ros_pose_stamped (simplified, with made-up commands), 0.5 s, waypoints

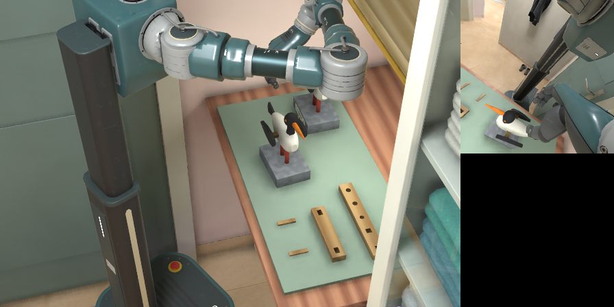R 351 -184 1126, -4 -8 -100, -94 35 1, 46, tips 15 16 125, 24 77 126, 6 77 126, -10 40 66, -22 39 59. Base. Camera -656 -1238 2290, 44 56 -70, 77 -64 -3
pose: {position: {x: 0.3514, y: -0.1835, z: 1.1264}, orientation: {x: 0.568, y: -0.822, z: 0.021, w: 0.036}}
gripper: {position: 0.0459}
thumb: {thumb_x: 0.0147, thumb_y: 0.0163, thumb_z: 0.1247}
index: {index_x: 0.0241, index_y: 0.0773, index_z: 0.1257}
middle: {middle_x: 0.0058, middle_y: 0.0770, middle_z: 0.1256}
ring: {ring_x: -0.0100, ring_y: 0.0404, ring_z: 0.0660}
little: {little_x: -0.0217, little_y: 0.0391, little_z: 0.0595}
base: {forward: 0.0000, left: 0.0000, turn_left: 0.000}

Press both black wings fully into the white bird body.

pose: {position: {x: 0.3519, y: -0.1833, z: 1.0385}, orientation: {x: 0.567, y: -0.823, z: 0.019, w: 0.035}}
gripper: {position: 0.0960}
thumb: {thumb_x: 0.0151, thumb_y: -0.0117, thumb_z: 0.1235}
index: {index_x: 0.0232, index_y: 0.1021, index_z: 0.1255}
middle: {middle_x: 0.0059, middle_y: 0.1056, middle_z: 0.1253}
ring: {ring_x: -0.0101, ring_y: 0.0401, ring_z: 0.0661}
little: {little_x: -0.0216, little_y: 0.0391, little_z: 0.0596}
base: {forward: 0.0000, left: 0.0001, turn_left: 0.001}
